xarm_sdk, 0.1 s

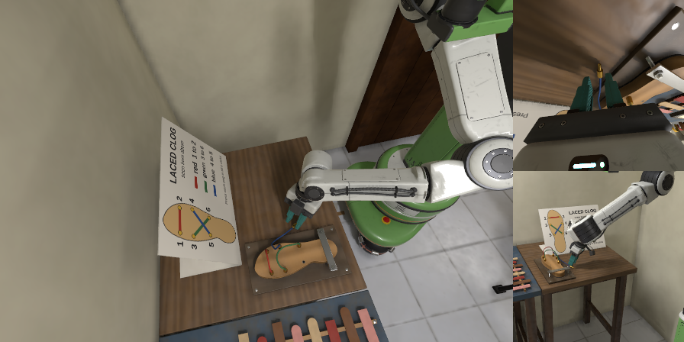R 663 257 37, 28 25 -93, -67 75 0, 26. Base. Camera 772 520 790, -2 -53 -85, -98 16 -7
arm.set_servo_cartesian([663.0, 256.5, 37.5, 179.8, 21.9, -138.3])
arm.set_gripper_position(232)
base.move(0.0, 0.0, 0.0)

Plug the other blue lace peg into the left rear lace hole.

arm.set_servo_cartesian([659.1, 253.8, 39.5, 180.1, 18.0, -138.2])
base.move(0.0, 0.1, 0.0)
